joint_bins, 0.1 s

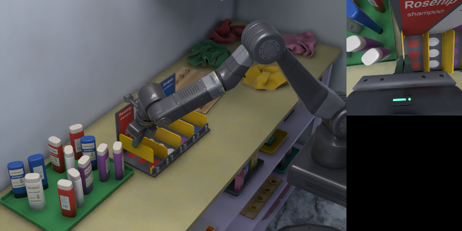R joints -48 52 64 -19 54 61, 594 420 105, 33 -2 -94, -5 -100 0, 2. Torso joints 433. Base. Camera -291 1509 1212, 46 -68 -58, -83 -56 0

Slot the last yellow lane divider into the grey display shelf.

128 128 128 128 128 128 1 128 128 128 128
